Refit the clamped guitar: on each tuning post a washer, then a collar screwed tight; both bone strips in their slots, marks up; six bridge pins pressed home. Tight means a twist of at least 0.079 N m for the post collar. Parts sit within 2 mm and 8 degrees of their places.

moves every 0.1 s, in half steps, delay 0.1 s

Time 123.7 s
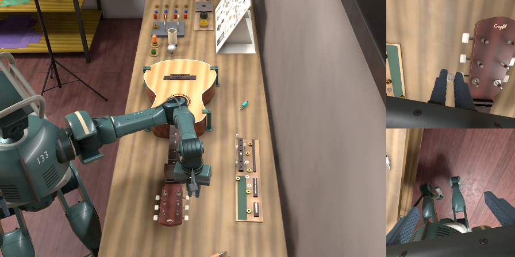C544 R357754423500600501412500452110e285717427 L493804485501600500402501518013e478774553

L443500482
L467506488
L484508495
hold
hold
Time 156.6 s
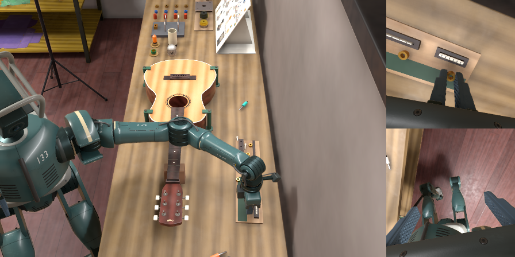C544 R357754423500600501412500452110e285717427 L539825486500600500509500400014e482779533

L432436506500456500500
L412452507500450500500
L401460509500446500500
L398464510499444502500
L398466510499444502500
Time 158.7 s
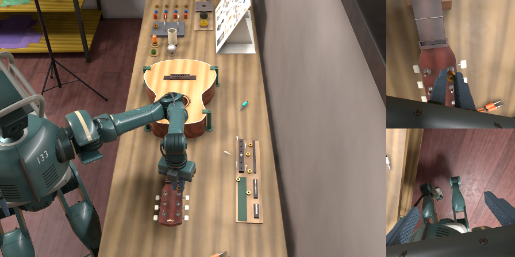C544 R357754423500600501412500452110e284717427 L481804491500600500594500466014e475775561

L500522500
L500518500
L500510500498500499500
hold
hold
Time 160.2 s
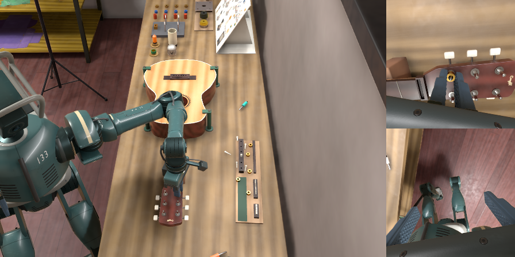C544 R357754423500600501412500452110e285717427 L480809491500600499460500408013e474775563

L502502501503542499500
L502502501501538498500
L502502501501538498500
L502502501503544499500
L502502501503570499500
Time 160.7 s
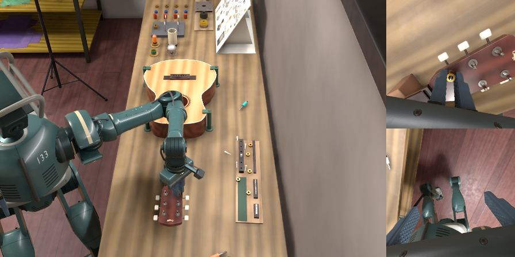C544 R357754423500600501412500452110e284717427 L480809491500600499429500430013e474775563

L502502501503598499500
L502502501503612499500
L502502501503612499500
L502502501503614499500
L502502501503614499500
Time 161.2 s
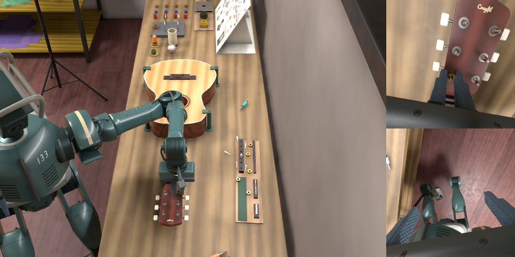C544 R357754423500600501412500452110e284717427 L480809491500600499400500502013e474775563

L500502500501614498500
L500502500501614498500
L499502502503614499500
L499502502503616499500
L499502502502614501500
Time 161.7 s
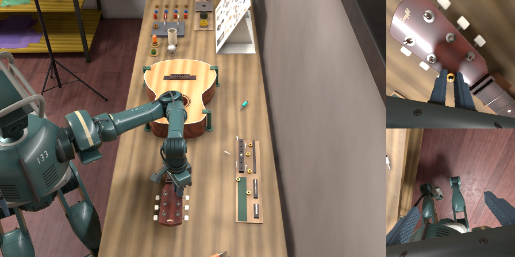C544 R357754423500600501412500452110e285717427 L481809491500600500461500592013e474774563

L499502502502614501500e500504500
L499502502502614501500
L499502502502614501500
L499502502502614501500
L501502503503606499500
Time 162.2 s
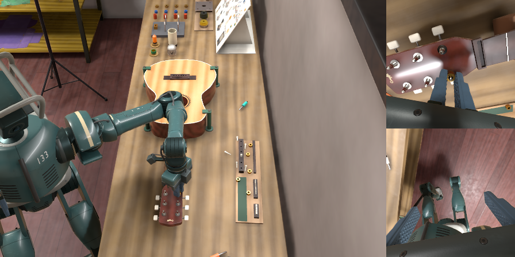C544 R357754423500600501412500452110e285717427 L481809491500600499560501580013e474775563

L501502503503570499500
hold
L501502503503504499500
hold
L501502503503496499512
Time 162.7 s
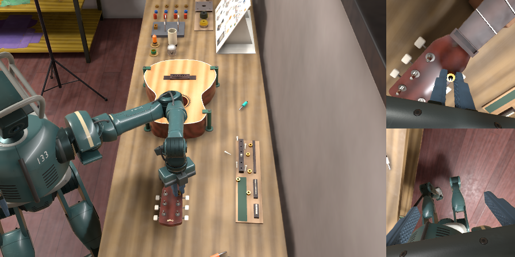C544 R357754423500600501412500452110e285717427 L481809491500600499587501549013e474775563

L501502503503480499500
L501502503503458499500
L500498500500426500500
L498498499498400499500
L500498500498388499500
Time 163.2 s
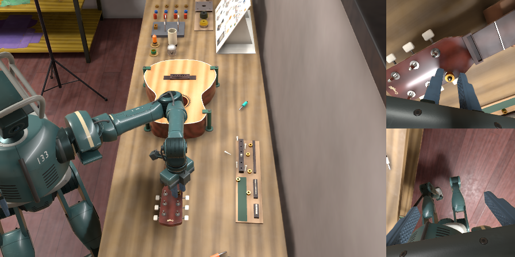C544 R357754423500600501412500452110e285717427 L481809491500600500561500579025e474775563

L500500500500388500500
L500500500500388500500
L501500498500388500500
L500498500498388499500
L500500500498386499500
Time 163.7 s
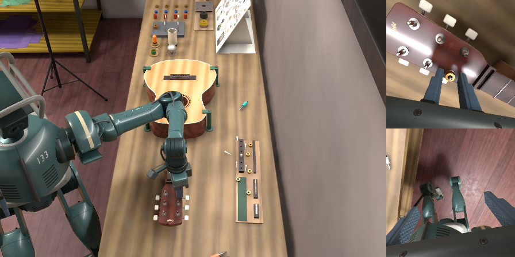C544 R357754423500600501412500452110e285717427 L481809491500600500465500594025e474775563

L500500500498386499500
L500500500500386500500
L500498500500386500500
L500498500498388499500
L500500500498388499500
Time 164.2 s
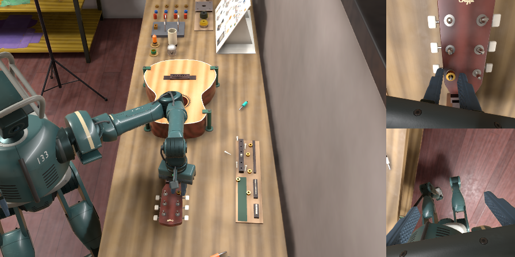C544 R357754423500600501412500452110e285717427 L481809491500600500401500516025e474775563

L500500500498388499500
L500500500500386500500
L500498500500388500500
L500500500498386499500
L500500500498388499500
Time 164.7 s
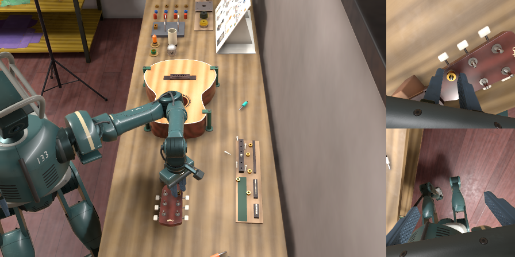C544 R357754423500600501412500452110e285717427 L481809491500600500435500424025e474775563

L500500500498388499500
L500498500500388500500
L500498500500386500500
L500500500500394500500
L500500500500434500500
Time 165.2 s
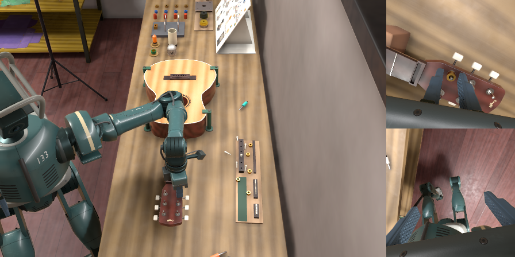C544 R357754423500600501412500452110e285717427 L481809491500600500522500402025e474775563

L500500500500476500500
hold
hold
L500500500500520500483
L500500500500542500500
